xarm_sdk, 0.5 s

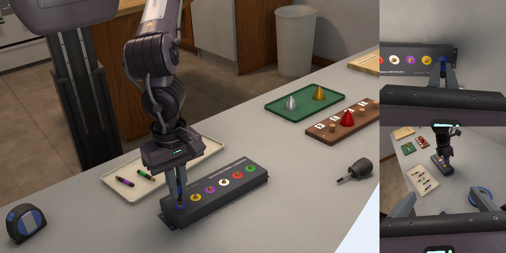R 496 -283 1076, 21 83 -52, 95 -31 -10, 110. L 608 37 873, 0 0 -100, 6 -100 0, 9. Camera 1208 -175 1383, -80 34 -50, 44 89 -11
right.set_servo_cartesian([495.6, -283.0, 1075.7, -168.7, -57.8, 62.4])
right.set_gripper_position(850)
left.set_servo_cartesian([607.5, 36.5, 873.0, 179.8, 0.1, 3.6])
left.set_gripper_position(68)

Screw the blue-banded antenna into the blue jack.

right.set_servo_cartesian([495.7, -283.0, 1075.3, -168.8, -57.8, 62.4])
left.set_servo_cartesian([606.9, 37.4, 872.9, 179.8, 0.0, -59.8])
left.set_gripper_position(0)
